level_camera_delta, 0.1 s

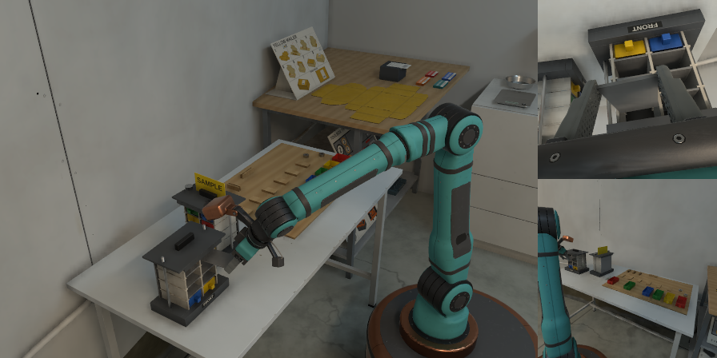R -112 882 1128, -51 82 27, -46 0 -89, 58. Base. Camera 1045, -1 48 88, 100 2 0

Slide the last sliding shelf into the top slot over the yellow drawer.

R497500500500502500491 B500500500
